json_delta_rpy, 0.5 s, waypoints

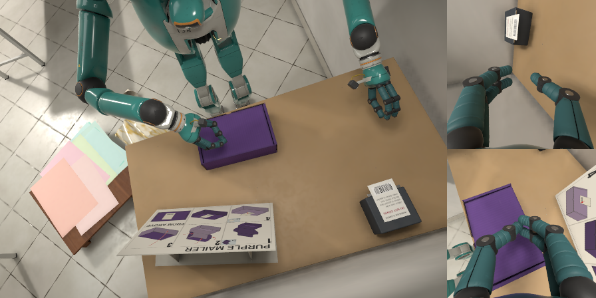R 541 -40 177, 29 60 -74, 91 -41 2, 0, tips 0 -6 145, 12 3 146, -12 3 146. L 618 460 152, 87 3 -50, -49 -8 -87, 30, tips 0 24 146, 12 -23 147, -12 -23 147. Base. Camera 894 31 1022, -35 -8 -93, 27 95 -18

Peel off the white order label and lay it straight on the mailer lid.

{"right": {"position": {"x": -0.7, "y": 0.3, "z": 0.0}, "thumb": {"thumb_x": 0.0, "thumb_y": 1.7, "thumb_z": -0.7}, "index": {"index_x": 0.0, "index_y": -1.6, "index_z": -0.6}, "middle": {"middle_x": 0.0, "middle_y": -1.4, "middle_z": -0.5}}, "left": {"position": {"x": 0.1, "y": 0.1, "z": -0.1}, "rotation": {"roll": -0.1, "pitch": 0.0, "yaw": 0.0}, "grip": 0.23, "thumb": {"thumb_x": 0.0, "thumb_y": 0.1, "thumb_z": 0.0}, "index": {"index_x": 0.0, "index_y": 0.5, "index_z": 0.1}, "middle": {"middle_x": 0.0, "middle_y": -0.2, "middle_z": 0.5}}, "base": {"forward": 0.7, "left": 40.1, "turn_left": -4.9}}
